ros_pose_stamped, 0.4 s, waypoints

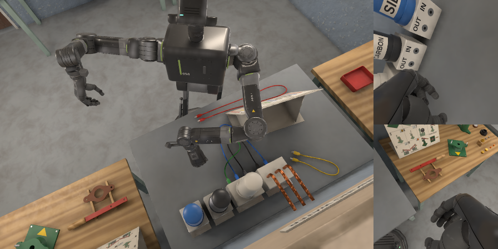R 277 -410 1202, -22 42 -88, 84 -38 -39, 28, tips 15 25 124, 21 69 125, 4 68 125, -12 69 122, -28 71 110. L 406 69 915, -35 23 -91, -90 -35 26, 16, tips 15 -25 125, 15 -69 125, 6 -43 73, -10 -40 66, -21 -39 59. Base. Camera 740 132 2089, -40 -13 -91, -17 98 -6
right_pose: {position: {x: 0.2771, y: -0.4098, z: 1.2023}, orientation: {x: -0.831, y: -0.500, z: -0.015, w: 0.245}}
right_gripper: {position: 0.0280}
right_thumb: {thumb_x: 0.0146, thumb_y: 0.0253, thumb_z: 0.1244}
right_index: {index_x: 0.0208, index_y: 0.0685, index_z: 0.1252}
right_middle: {middle_x: 0.0037, middle_y: 0.0680, middle_z: 0.1253}
right_ring: {ring_x: -0.0125, ring_y: 0.0691, ring_z: 0.1217}
right_little: {little_x: -0.0280, little_y: 0.0709, little_z: 0.1095}
left_pose: {position: {x: 0.4055, y: 0.0689, z: 0.9154}, orientation: {x: 0.792, y: -0.572, z: -0.215, w: 0.008}}
left_gripper: {position: 0.0160}
left_thumb: {thumb_x: 0.0152, thumb_y: -0.0249, thumb_z: 0.1247}
left_index: {index_x: 0.0152, index_y: -0.0688, index_z: 0.1253}
left_middle: {middle_x: 0.0064, middle_y: -0.0432, middle_z: 0.0729}
left_ring: {ring_x: -0.0102, ring_y: -0.0401, ring_z: 0.0659}
left_little: {little_x: -0.0213, little_y: -0.0395, little_z: 0.0594}
base: {forward: 0.0000, left: 0.0000, turn_left: 0.000}

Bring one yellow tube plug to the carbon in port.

right_pose: {position: {x: 0.2770, y: -0.4097, z: 1.2024}, orientation: {x: -0.831, y: -0.500, z: -0.016, w: 0.244}}
right_gripper: {position: 0.0282}
right_thumb: {thumb_x: 0.0146, thumb_y: 0.0254, thumb_z: 0.1244}
right_index: {index_x: 0.0208, index_y: 0.0689, index_z: 0.1252}
right_middle: {middle_x: 0.0037, middle_y: 0.0680, middle_z: 0.1254}
right_ring: {ring_x: -0.0124, ring_y: 0.0692, ring_z: 0.1216}
right_little: {little_x: -0.0280, little_y: 0.0711, little_z: 0.1095}
left_pose: {position: {x: 0.4012, y: 0.0736, z: 0.9941}, orientation: {x: 0.708, y: -0.699, z: -0.100, w: 0.000}}
left_gripper: {position: 0.0157}
left_thumb: {thumb_x: 0.0150, thumb_y: -0.0246, thumb_z: 0.1244}
left_index: {index_x: 0.0152, index_y: -0.0683, index_z: 0.1253}
left_middle: {middle_x: 0.0063, middle_y: -0.0433, middle_z: 0.0742}
left_ring: {ring_x: -0.0103, ring_y: -0.0403, ring_z: 0.0650}
left_little: {little_x: -0.0209, little_y: -0.0395, little_z: 0.0596}
base: {forward: 0.0002, left: 0.0000, turn_left: 0.000}
